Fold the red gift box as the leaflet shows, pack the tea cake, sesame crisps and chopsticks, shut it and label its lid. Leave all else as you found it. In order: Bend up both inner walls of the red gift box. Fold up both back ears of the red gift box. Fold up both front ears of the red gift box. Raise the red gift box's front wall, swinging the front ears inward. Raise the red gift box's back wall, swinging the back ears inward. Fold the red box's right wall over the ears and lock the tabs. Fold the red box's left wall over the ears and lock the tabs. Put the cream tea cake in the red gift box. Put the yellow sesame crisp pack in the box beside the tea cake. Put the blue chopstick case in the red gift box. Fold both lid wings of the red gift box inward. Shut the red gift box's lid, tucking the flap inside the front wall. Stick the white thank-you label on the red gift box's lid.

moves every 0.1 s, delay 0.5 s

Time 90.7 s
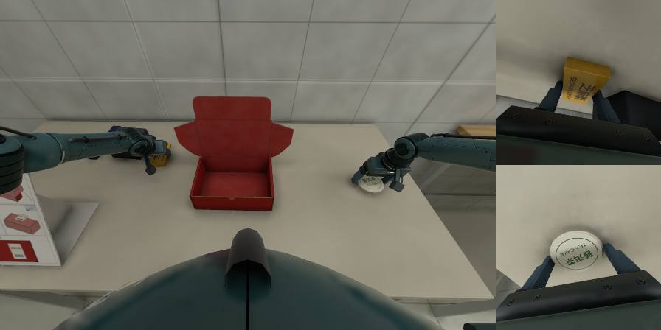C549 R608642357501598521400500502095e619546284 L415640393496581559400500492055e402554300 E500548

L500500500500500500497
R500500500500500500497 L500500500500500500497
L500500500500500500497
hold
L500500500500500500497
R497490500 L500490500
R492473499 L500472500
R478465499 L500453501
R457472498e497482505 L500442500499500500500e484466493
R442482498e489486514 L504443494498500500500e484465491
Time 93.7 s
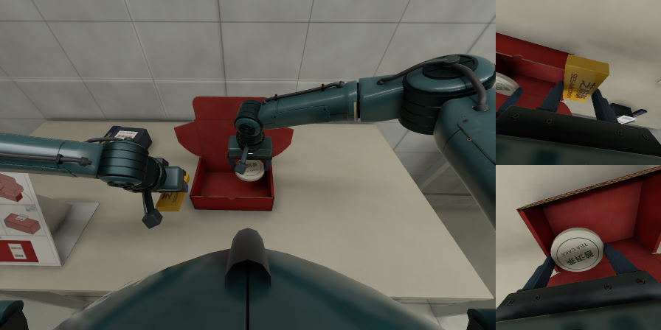C549 R499621351501598521400500502091e562539314 L454607326500591541400500500053e385531287 E500548

R501505500
R501503500500500500513
hold
hold
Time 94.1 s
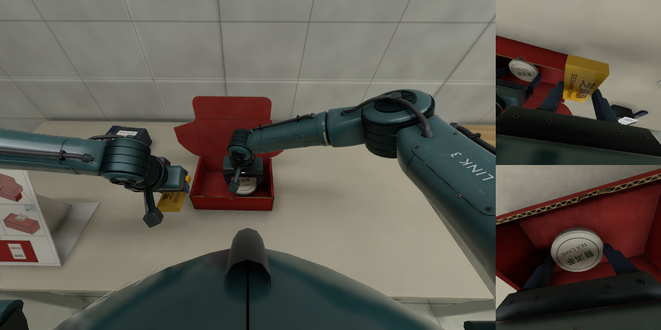C549 R498639351501598521400500502091e558549313 L454607326500591541400500500053e385531287 E500548

hold
hold
hold
hold
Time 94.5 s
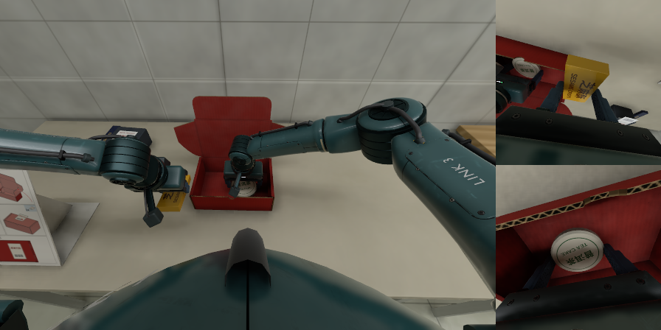C549 R498641351500598521400500502098e558550313 L454607326500591541400500500053e385531287 E500548

R500481500
R500461500
R502445499e513465503
R507444494499500500500e518461500 L502500503
R522454484497500500500 L511502515
R538470474495499500500 L523506529500501500500
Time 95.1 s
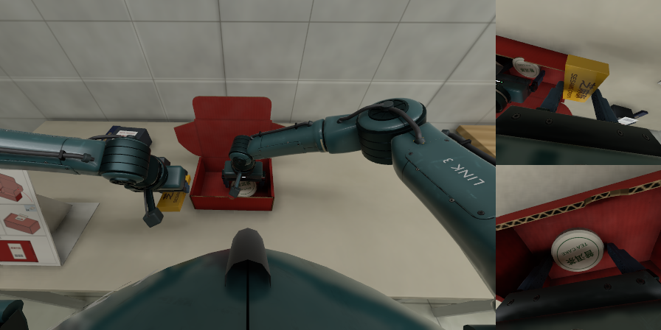C549 R498641351500598521400500502104e558549313 L454607326500591541400500500053e385531287 E500548

R548485467494499500500 L532509540
R551491464493499500500e553487484 L536510546500502500500
R552494462493499500500e551489480 L535515546
R552494462493499499500e551492476 L532524542
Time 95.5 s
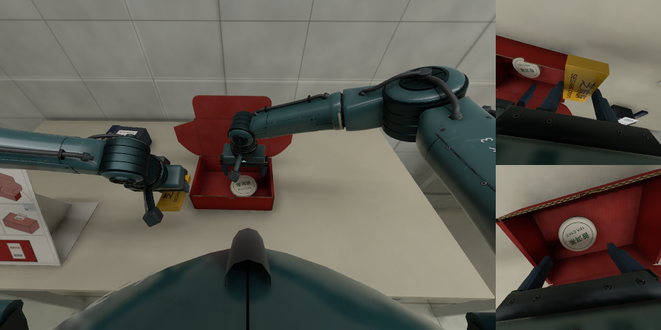C549 R500618350500598521400500502104e567534313 L455607328500591541400500500053e387531289 E500548

R552495463493499499500e549494472 L522540527
R552495464493499499500e548496468 L511551513501501500500
R542496469494500500500e539498470 L502549503
R532497475495500500500 L499539500
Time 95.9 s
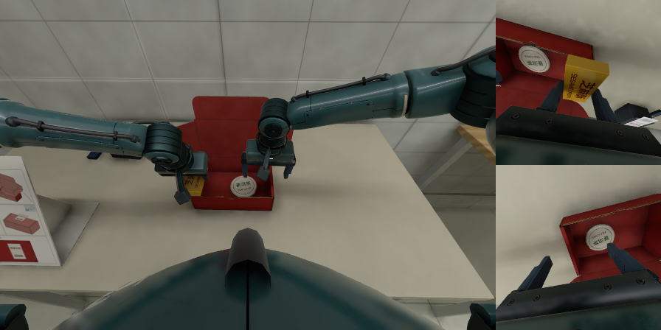C549 R520612336500599512400500501104e589528306 L468611344500592540400500501053e403534302 E500548

R518499487 L499526500
L499516500
L499509499
L499505499500500500511
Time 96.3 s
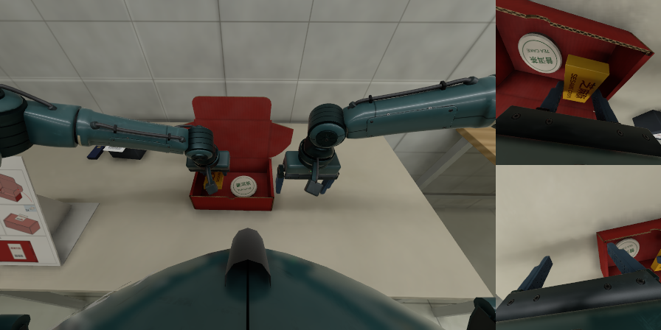C549 R541609321500600503400500500104e608526294 L476628354501592540400500502053e414545307 E500548

hold
L499504499499500500500
hold
hold
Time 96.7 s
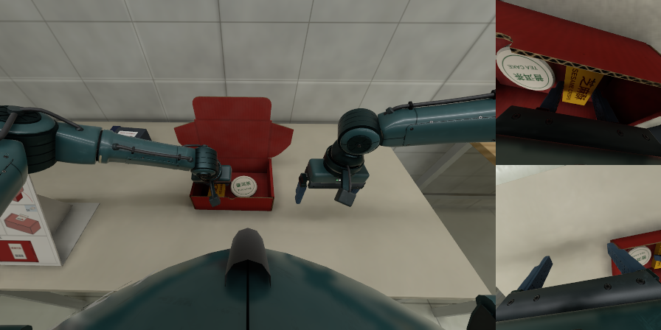C549 R547609316500600500400500500104e613526290 L476638354501591541400500502053e415550307 E500548

hold
hold
hold
hold
